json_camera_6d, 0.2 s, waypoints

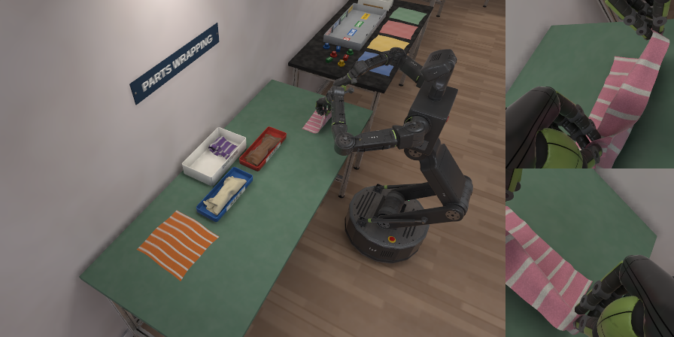R 508 -424 2148, 8 71 70, -93 -19 30, 0, tips 15 38 125, 22 50 126, 4 49 126, -13 47 121, -28 49 109. L 414 -312 2042, 8 71 70, 39 62 -68, 0, tips 16 -42 122, 20 -57 125, 4 -56 124, -12 -52 122, -28 -54 109. Base. Camera 1407, -1 -69 -73
{"right": {"position": [0.508, -0.424, 2.148], "rotation": [-0.348, 0.675, -0.650, -0.934, -0.193, 0.300], "gripper": 0.000, "thumb": [0.015, 0.038, 0.125], "index": [0.022, 0.050, 0.126], "middle": [0.004, 0.049, 0.126], "ring": [-0.013, 0.047, 0.121], "little": [-0.028, 0.049, 0.109]}, "left": {"position": [0.414, -0.312, 2.042], "rotation": [0.916, -0.329, 0.229, 0.393, 0.619, -0.680], "gripper": 0.000, "thumb": [0.016, -0.042, 0.122], "index": [0.020, -0.057, 0.125], "middle": [0.004, -0.056, 0.124], "ring": [-0.012, -0.052, 0.122], "little": [-0.028, -0.054, 0.109]}, "base": [0.000, 0.000, 0.000]}

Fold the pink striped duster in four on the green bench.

{"right": {"position": [0.521, -0.410, 2.152], "rotation": [-0.349, 0.668, -0.657, -0.929, -0.155, 0.336], "gripper": 0.000, "thumb": [0.017, 0.058, 0.117], "index": [0.020, 0.038, 0.120], "middle": [0.005, 0.042, 0.122], "ring": [-0.013, 0.047, 0.121], "little": [-0.028, 0.050, 0.109]}, "left": {"position": [0.426, -0.298, 2.046], "rotation": [0.913, -0.352, 0.208, 0.388, 0.588, -0.710], "gripper": 0.000, "thumb": [0.017, -0.051, 0.118], "index": [0.020, -0.050, 0.122], "middle": [0.004, -0.054, 0.123], "ring": [-0.012, -0.052, 0.122], "little": [-0.028, -0.054, 0.109]}, "base": [0.000, 0.000, 0.000]}
